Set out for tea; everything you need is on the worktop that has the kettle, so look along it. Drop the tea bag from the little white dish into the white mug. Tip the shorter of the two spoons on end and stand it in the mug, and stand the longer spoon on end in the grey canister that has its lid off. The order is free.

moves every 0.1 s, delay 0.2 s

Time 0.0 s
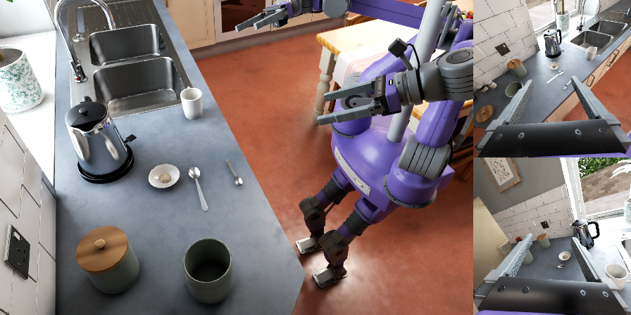C547 R508611480425507434443542570080e653614488 L547611389417550525532507594080e655607454

hold
R496506496504499497500
R489516490510498492500
R481527483515496488500
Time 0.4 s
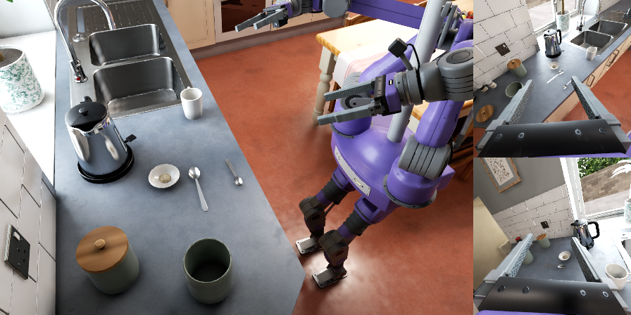C547 R507612480425510434443541571080e652613489 L547611389417550525532507594080e655607454

R475535477519495486500
R472539475520494485500
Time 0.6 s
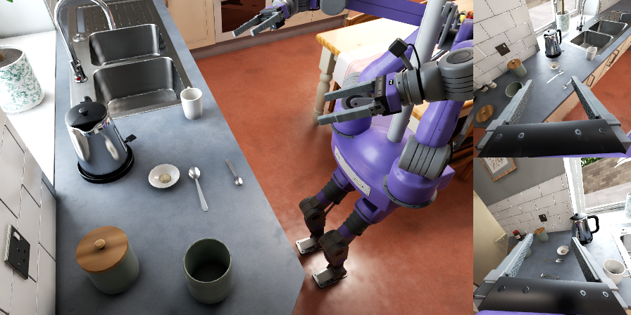C547 R503618476429524434444538574080e648610494 L547611389417550525532507594080e655607454

R472539475519494487500
R472538475517494489500
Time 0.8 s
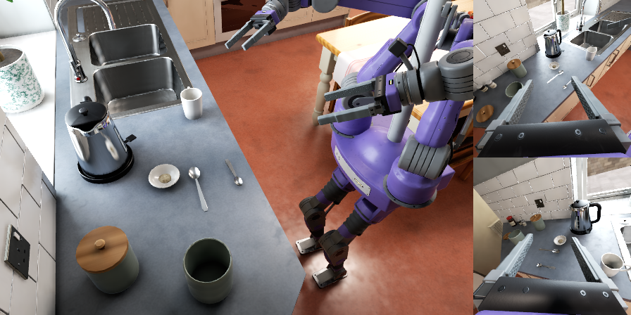C547 R497626470435541436445533577080e640606501 L547611389417550525532507594080e655607454

R472537474515495491476
R471536474513495494500
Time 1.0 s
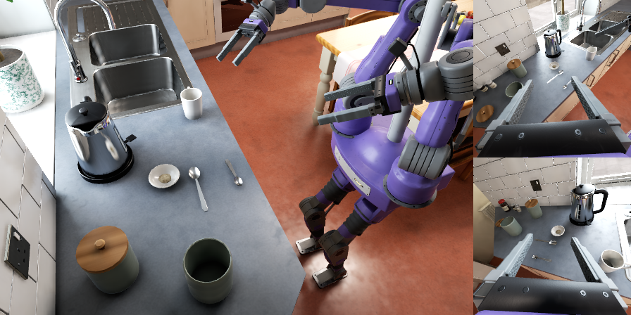C547 R491635465442555439443527578080e630603505 L547611389417550525532507594080e655607454

R471536474512495495500
R472536474511495496500
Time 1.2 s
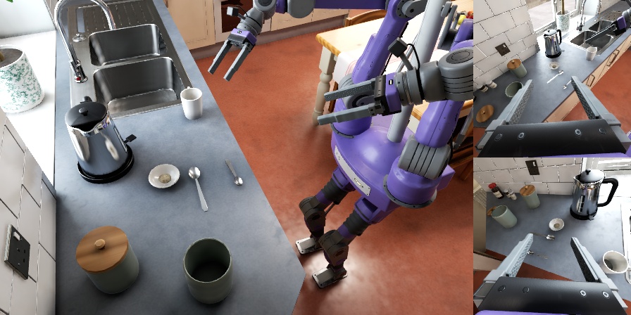C547 R484643459447563443442522578065e620602507 L547611389417550525532507594080e655607454

R472535474509495497500
R472535474508495498500
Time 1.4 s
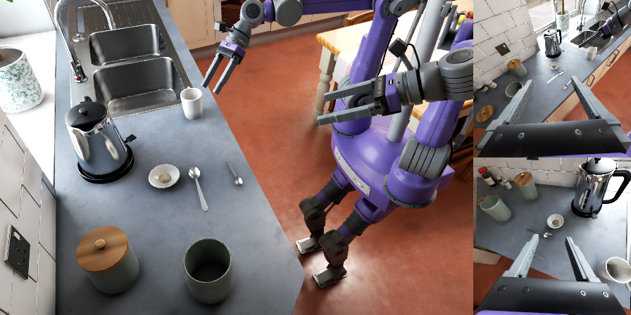C547 R478651453452570447439517578056e610601506 L547611389417550525532507594080e655607454

R472536473507496499500
R472535473506496499500
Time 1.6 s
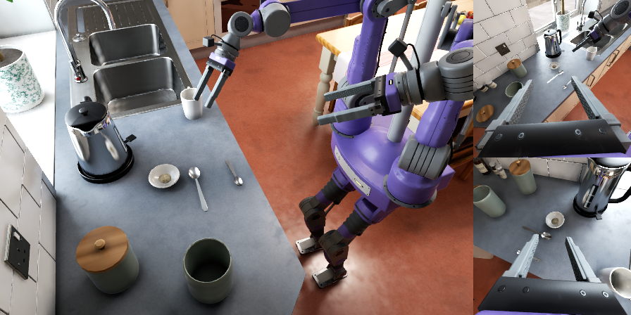C547 R471659447455574449437514576056e600602504 L547611389417550525532507594080e655607454

R472534473505495500500
R471534473505495501500
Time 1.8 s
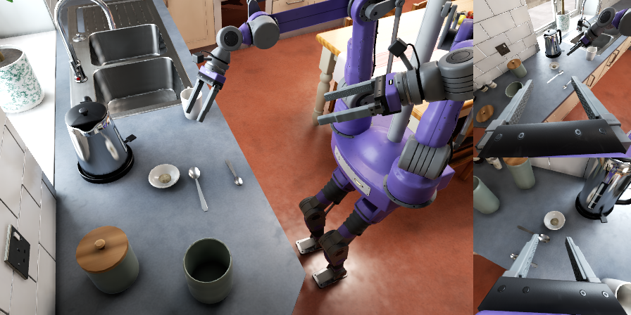C547 R465667441457576452434510575056e591605501 L547611389417550525532507594080e655607454

R470533473505495501500
R470533472504496501500
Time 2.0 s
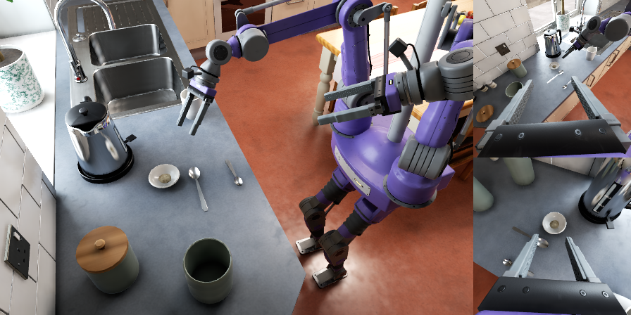C547 R459675435458578453431507572056e582608497 L547611389417550525532507594080e655607454

R472534473504496502500
R477533477504497502500
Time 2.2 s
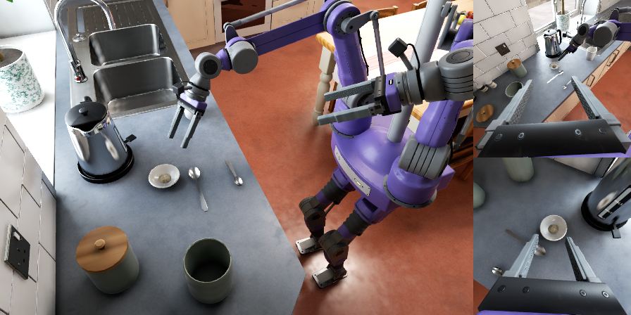C547 R454680430459579454429505571056e577610495 L547611389417550525532507594080e655607454

R484529484502498501500
R491520491501499501500
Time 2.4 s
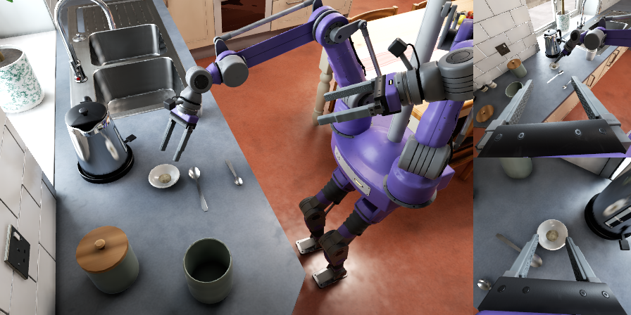C547 R447690423459580456427501568056e566618490 L547611389417550525532507594080e655607454

R497508497
hold
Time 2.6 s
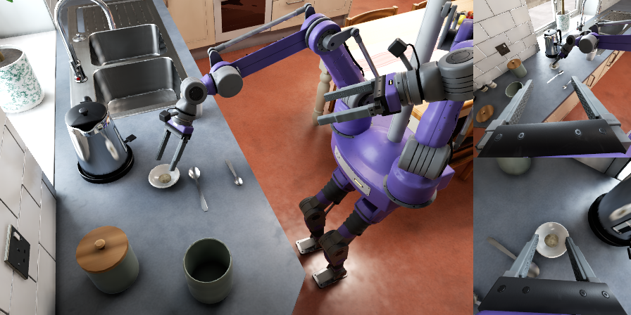C547 R444694421459580456426500568056e563621488 L547612389417550525532507594080e655607454

hold
R499501500500500500497
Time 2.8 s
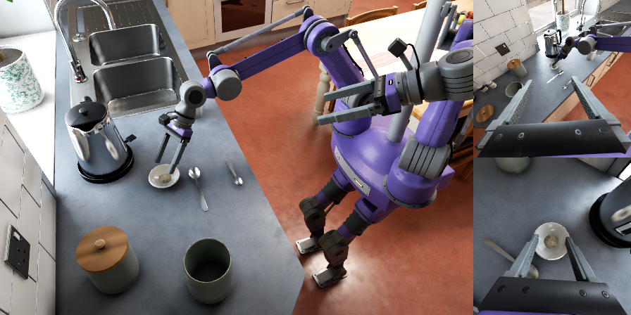C547 R444695421459580456426500568056e563621488 L547611389417550525532507594080e655607454

R497509498500500500496
R496517496
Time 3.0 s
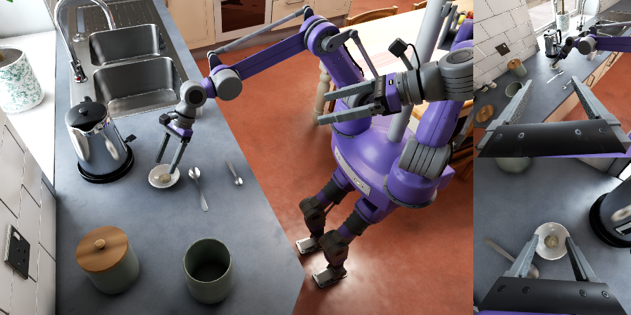C547 R444695421459580456426500568056e563621488 L547611389417550525532507594080e655607454

R496521495500500500497
R497521497
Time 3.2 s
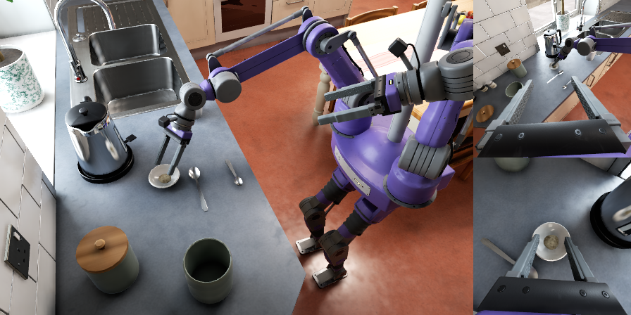C547 R443699420459580456426500568052e561622487 L547611389417550525532507594080e655607454

R499516499500500500497
R500510499
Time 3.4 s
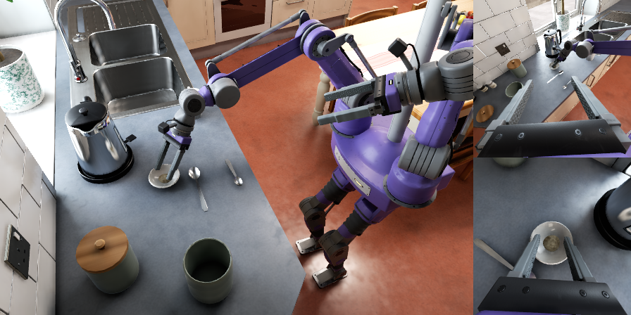C547 R443703419459580456426500568049e560624486 L547611389417550525532507594080e655607454

R500505500
R499506500500500499497
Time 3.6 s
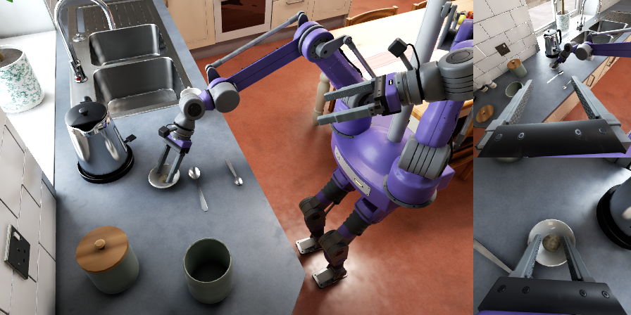C547 R443705419459580456427500568046e559625486 L547611389417550525532507594080e655607454

hold
R499504499501499500497
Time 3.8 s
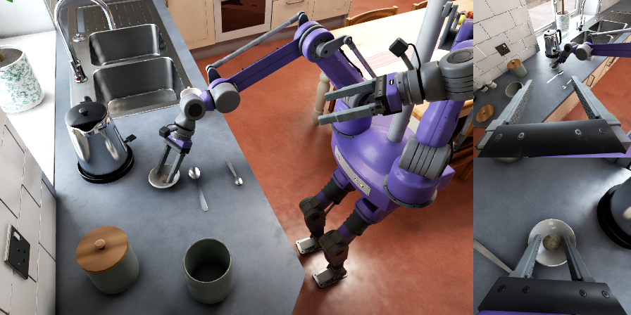C547 R443705419459580455427500568043e559625486 L548611389417550525532507594080e655607454

hold
R500502499501500500497
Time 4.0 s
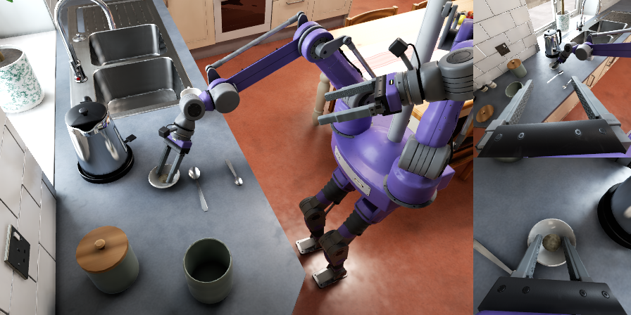C547 R443706419459580455426501568039e559625486 L547611389417550525532507594080e655607454

hold
R499501500500500500497
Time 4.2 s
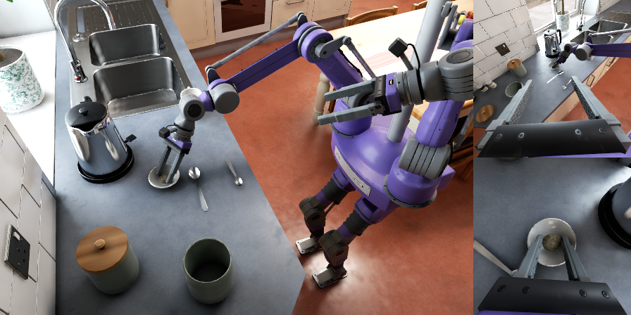C547 R443706419459580455426500568037e559625486 L547611389417550525532507594080e655607454

hold
hold
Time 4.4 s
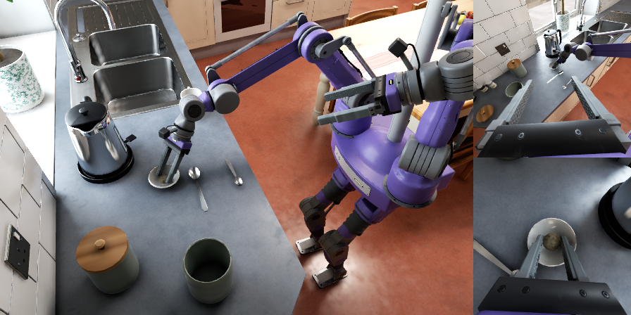C547 R443706419459580455426500568036e559625486 L547611389417550525532507594080e655607454

hold
R500492500
R500482503500500500497
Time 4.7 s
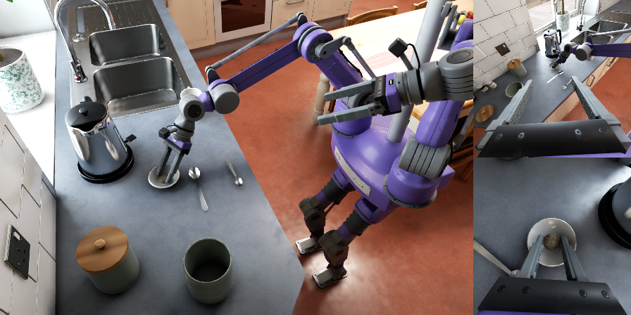C547 R442706419459580455426500567035e559625486 L547611389417550525532507594080e655607454

R502473516500500499496
R505470532501501499509
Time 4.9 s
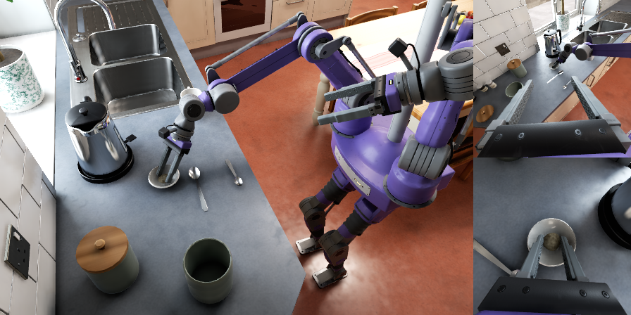C547 R442704419459580455426500567034e560624486 L547611389417550525532507594080e655607454

R508475543501501499497
R510483549500501499496
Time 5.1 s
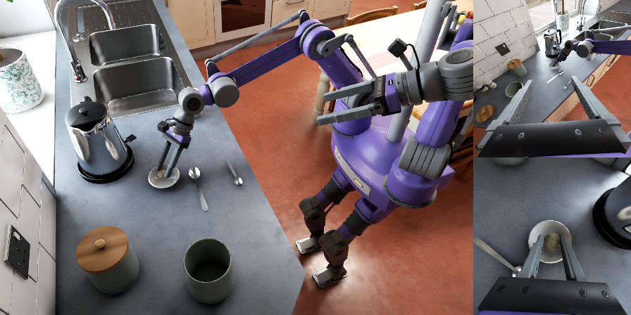C547 R443699422460580456426500568033e561623488 L547612389417550525532506594080e655607454

R510487551501501499509
R509487551502502499497
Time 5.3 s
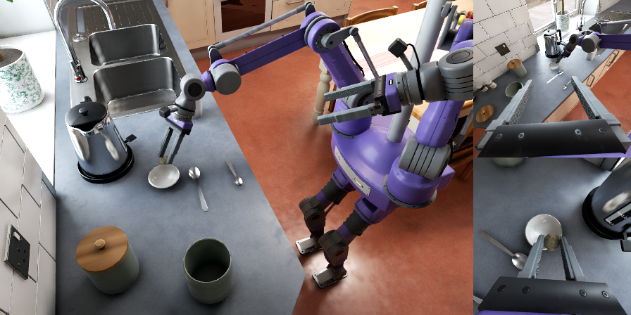C547 R445692434460581457427501568032e567617494 L547611389417550525532507594080e655607454

R509485551502502499500
R509485551502502499496
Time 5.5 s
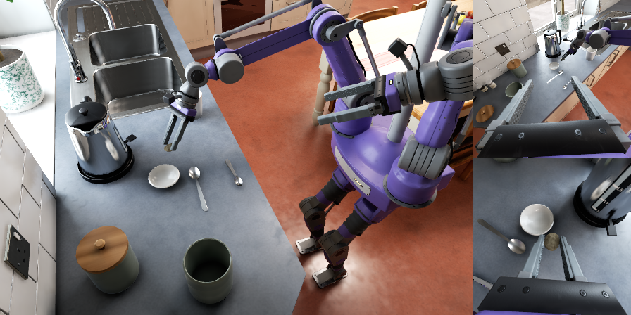C547 R447690443460581457427501569031e569615496 L547611389417550525532507594080e655607454

R509485551501502499500
R509487546501502499497
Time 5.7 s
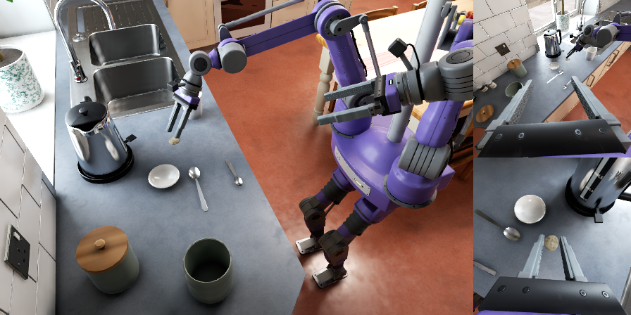C547 R449686457460582459429500570028e575611500 L547611389417550525532507594080e655607454

R505493526
R501498507500500500497
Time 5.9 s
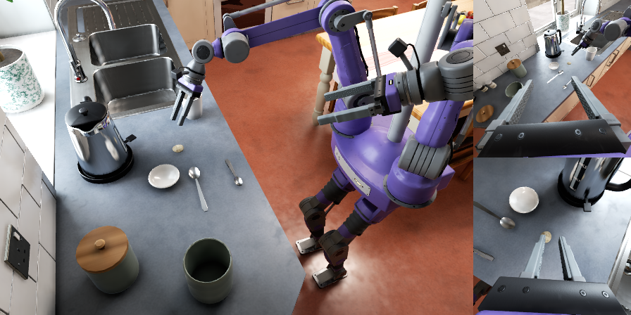C547 R451683468460583460430500571025e578609503 L547611389417550525532507594080e655607454

hold
R499501499501500500497
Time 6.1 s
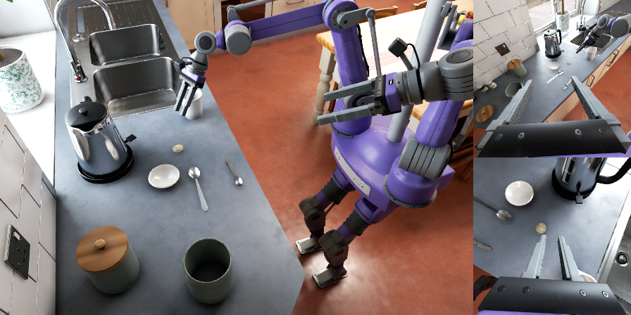C547 R452682472460583461430500572022e579609503 L547611389417550525532507594080e655607454

hold
R500500500500500500497
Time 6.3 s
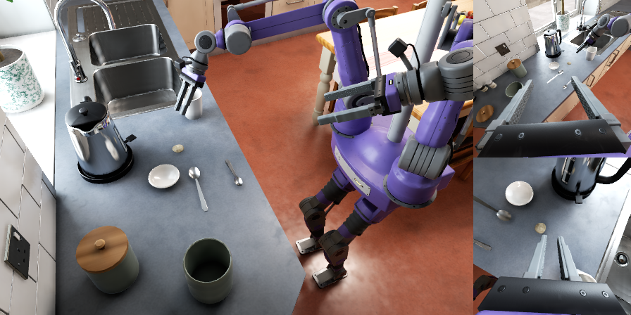C547 R452682472460583461430500572019e579609503 L547611389417550525532507594080e655607454

hold
R500500500500500500497
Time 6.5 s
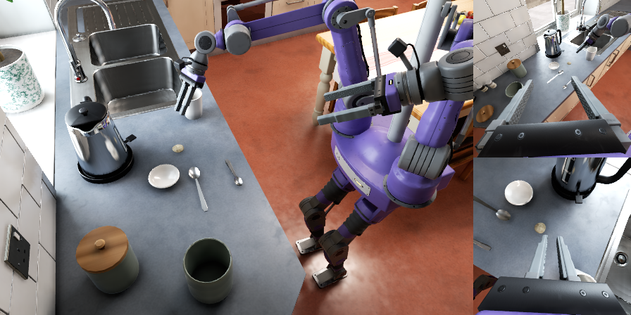C547 R452682472460583461430499572016e579609503 L547611389417550525532507594080e655607454

hold
R500500500500500500497
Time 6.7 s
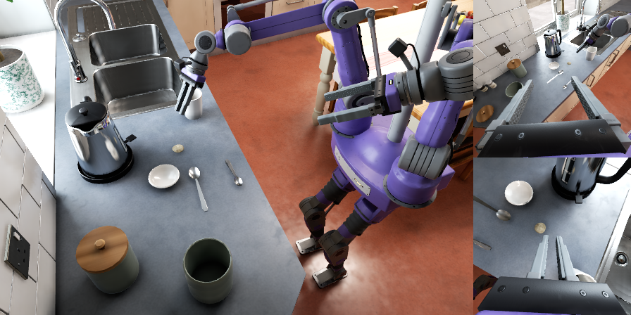C547 R452682472460583461430500572013e579609503 L547611389417550525532507594080e655607454

hold
R500500500500500500497
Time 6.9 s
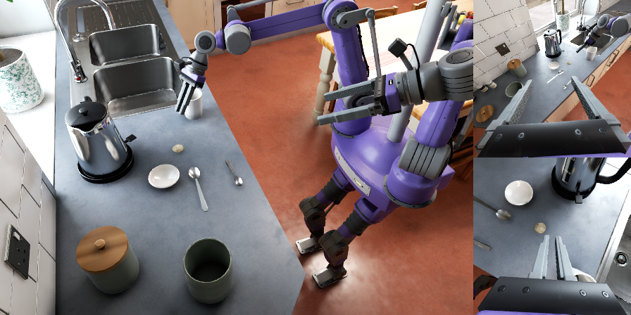C547 R452682472460583461430500572009e579609503 L547611389417550525532507594080e655607454

hold
R500503497500501500540
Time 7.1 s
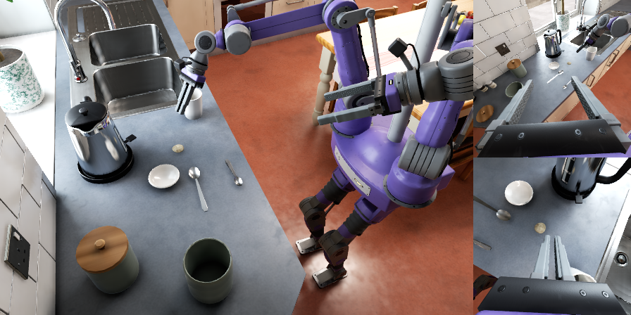C547 R452682472460583461430500572003e579609503 L547611389417550525532507594080e655607454

R499511489500502500540
R498519480500504500540
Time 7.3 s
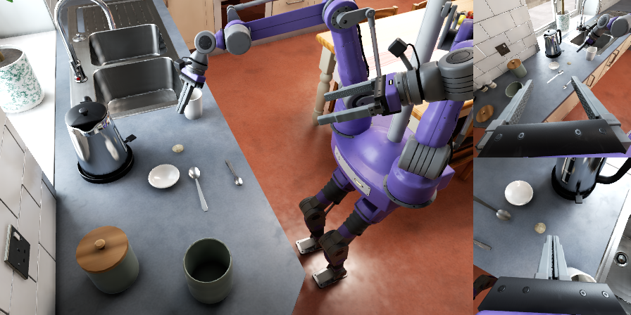C547 R452682472460583461430500572002e579609503 L547611389417550525532507594080e655607454

R497525473499505500540
R497527470499505501500
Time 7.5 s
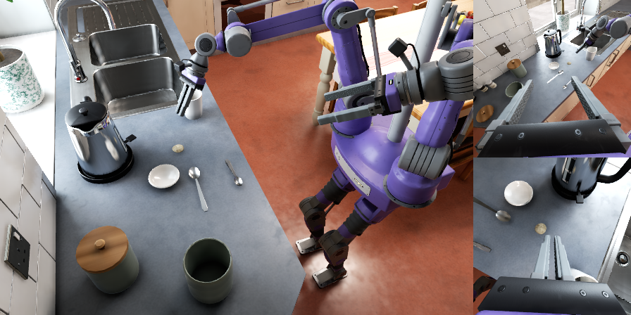C547 R452685469459583462432500573023e578609502 L547611389417550525532507594080e655607454

R497524474500505501500
R498517482500504500500
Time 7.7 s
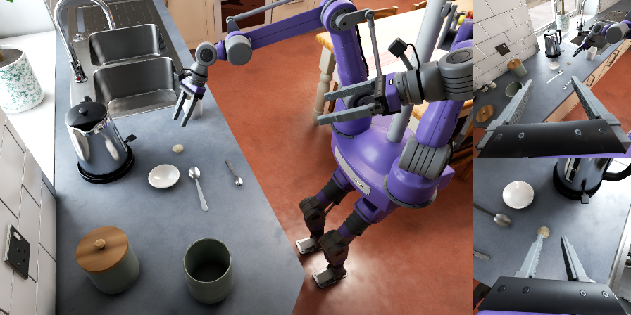C547 R451691462457583463435500576052e576611500 L547611389417550525532507594080e655607454

R499508492
R500502498
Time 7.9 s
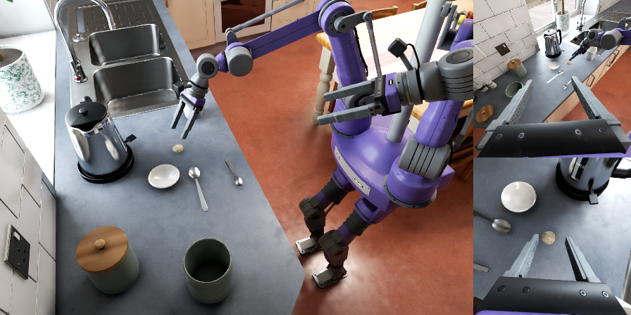C547 R450696457455582465438500578056e574612499 L547611389417550525532507594080e655607454

hold
hold
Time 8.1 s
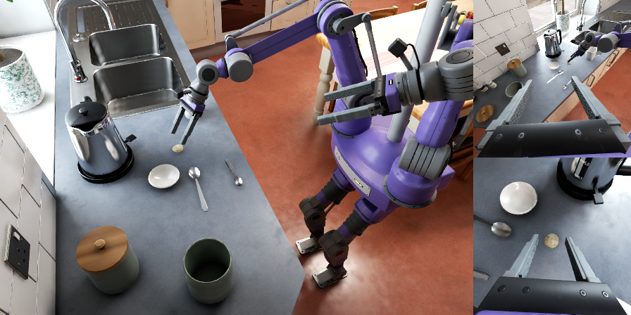C547 R450697456455582465438500579056e574612498 L547611389417550525532507594080e655607454

R497509498500500500497
R495519497500500500496
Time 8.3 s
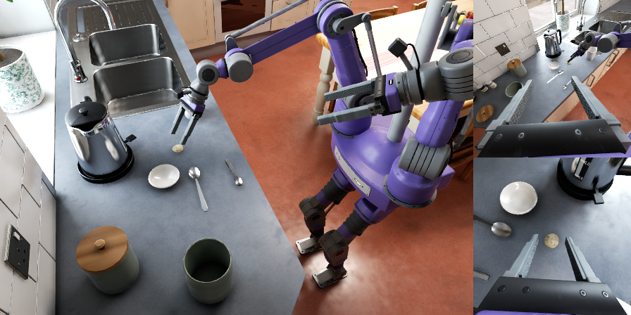C547 R450697456455582465438500579056e574612498 L547611389417550525532507594080e655607454

R495522497
R497521497500500500497
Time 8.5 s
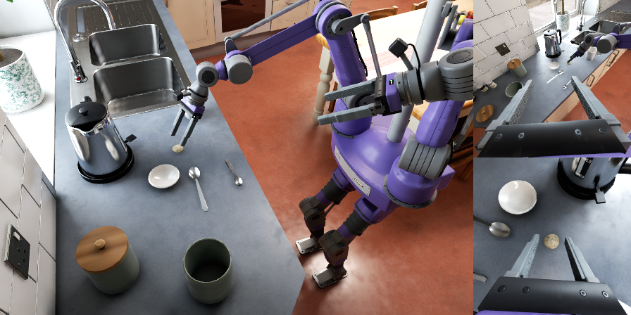C547 R449701455455582465438500579052e571613498 L547611389417550525532507594080e655607454

R499516498
R499509500500500500497
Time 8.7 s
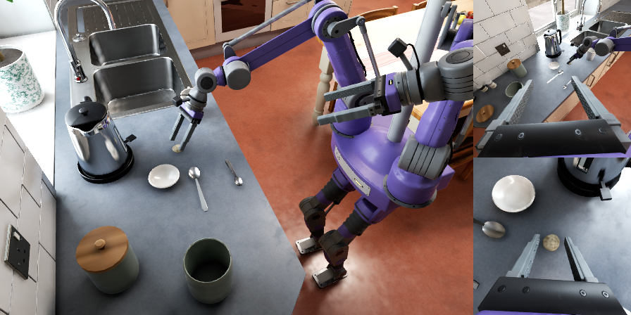C547 R448706454455582465438500579049e569615497 L547611389417550525532507594080e655607454

R500505500
hold
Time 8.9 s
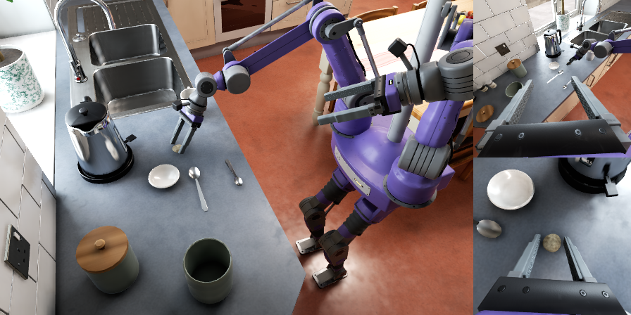C547 R448708454455582465438500579046e568615497 L547611389417550525532507594080e655607454

R500501500
R500501500500500500497
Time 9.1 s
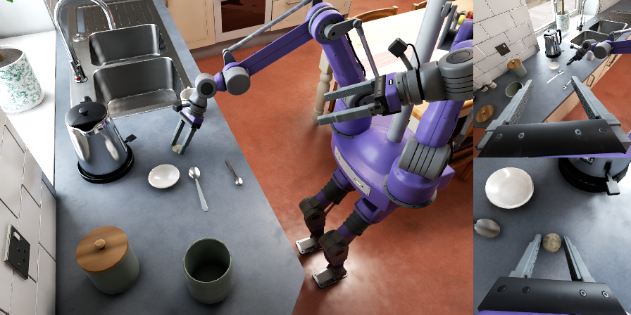C547 R448708454455582465438500579046e568615497 L547611389417550525532507594080e655607454

hold
R500501500500500500497
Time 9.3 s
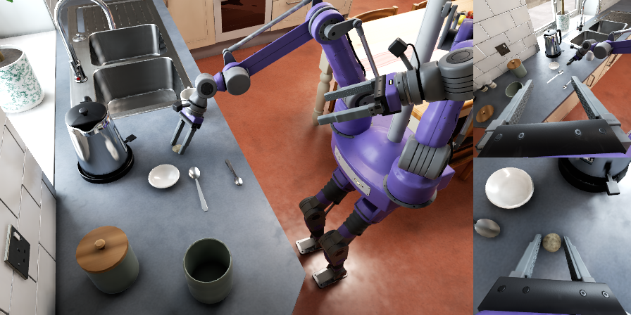C547 R448708454455582465438500579043e568615497 L547611389417550525532507594080e655607454

hold
R500501500500500500497
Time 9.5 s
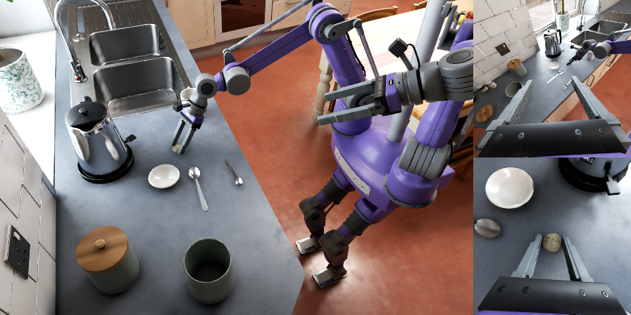C547 R448708454455582465438500579040e568615497 L547611389417550525532507594080e655607454

hold
hold
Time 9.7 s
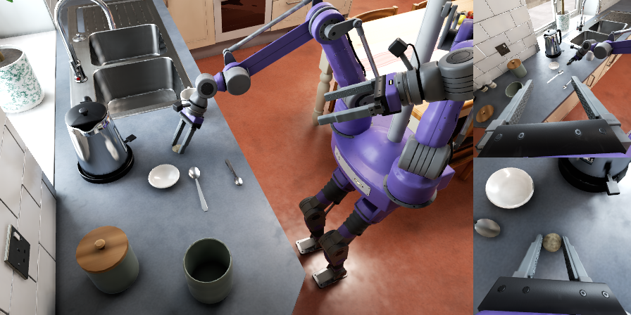C547 R448708454455582465438500579038e568615497 L547611389417550525532507594080e655607454

R499501500500500499497
hold
hold
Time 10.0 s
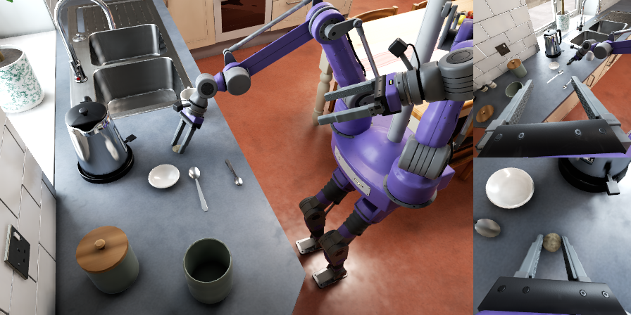C547 R448708454455582465438500579037e568615497 L547611389417550525532507594080e655607454

R500493500
R500484501
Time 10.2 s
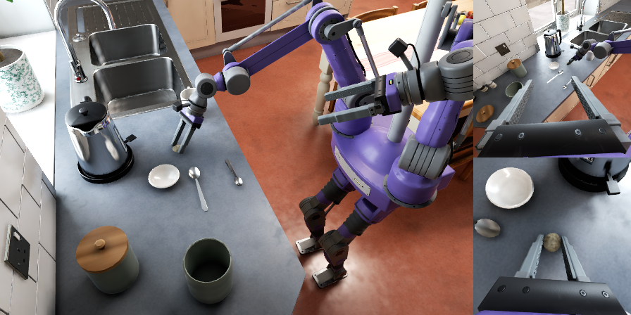C547 R448708454455582465439500579036e568615497 L547611389417550525532507594080e655607454

R501472509500502500497
R503464518500504500496
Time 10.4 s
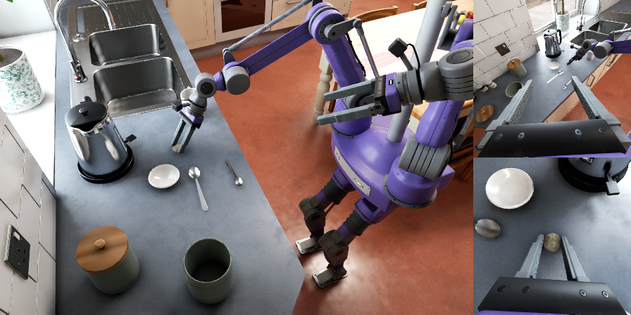C547 R448706454455582465438500579036e569615497 L547612389417550525532507594080e655607454

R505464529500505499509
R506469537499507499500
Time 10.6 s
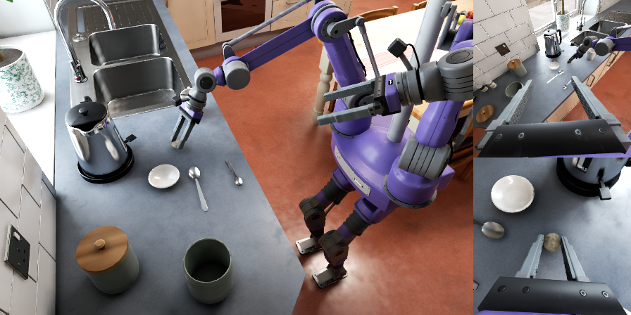C547 R448699457455582466440500580036e573612499 L547611389417550525532507594080e655607454

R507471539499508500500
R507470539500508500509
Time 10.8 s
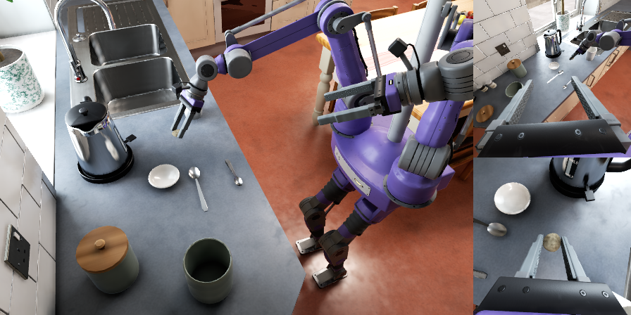C547 R450692464454583468444501583037e578610501 L547611389417550525532507594080e655607454

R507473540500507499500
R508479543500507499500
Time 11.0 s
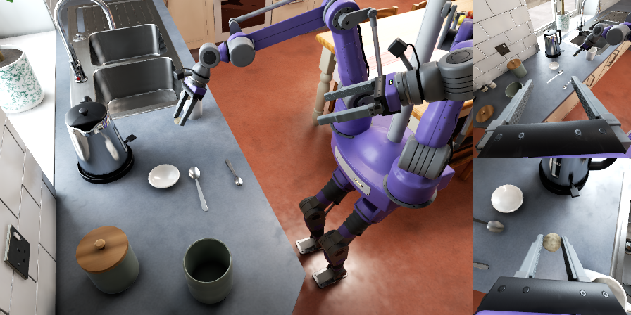C547 R451685473452583470449502586038e582607503 L547611389417550525532507594080e655607454

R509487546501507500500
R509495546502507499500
